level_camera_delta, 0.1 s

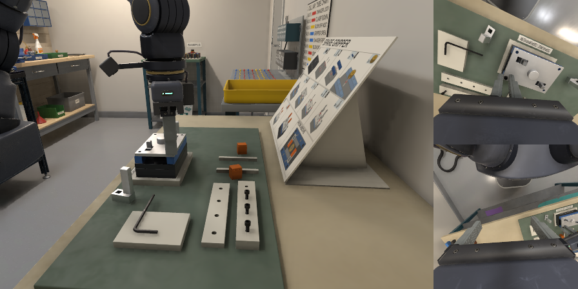R -372 -54 212, 0 100 0, 31 0 95, 110. L -86 183 474, 0 100 0, -19 0 98, 12. Base. Camera 266, 0 36 93, 100 1 0

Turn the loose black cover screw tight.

R500500500500500500500 L499500500500440500500 B500500500
